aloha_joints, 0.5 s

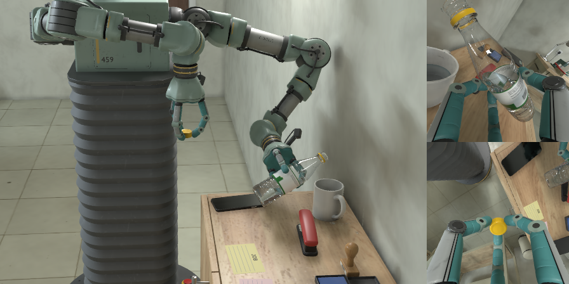R joints 105 -14 -101 78 -101 95 -152, 418 175 261, 0 0 -100, 85 53 0, 26, tips 0 -21 145, 19 10 145, -18 11 145. L joints 23 80 -85 119 -35 -78 -53, 420 454 117, 97 13 -21, 24 -42 87, 44, tips 0 47 147, 10 -19 142, -11 -20 142. Torso joints 434. Camera 1843 121 815, -92 8 -38, 8 100 1
[0.398, 1.400, -1.490, 2.086, -0.618, -1.361, -0.918, 0.31, 0.000, 0.047, 0.147, 0.010, -0.019, 0.142, -0.011, -0.020, 0.142, 1.830, -0.238, -1.762, 1.358, -1.769, 1.659, -2.659, 0.19, 0.000, -0.021, 0.145, 0.019, 0.010, 0.145, -0.018, 0.011, 0.145, 0.434]

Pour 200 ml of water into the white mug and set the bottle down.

[0.378, 1.367, -1.482, 2.045, -0.662, -1.347, -0.785, 0.21, 0.000, 0.027, 0.144, 0.014, -0.008, 0.142, -0.016, -0.009, 0.142, 1.830, -0.238, -1.762, 1.359, -1.769, 1.659, -2.658, 0.08, 0.001, -0.013, 0.142, 0.008, 0.004, 0.141, -0.011, 0.007, 0.142, 0.434]
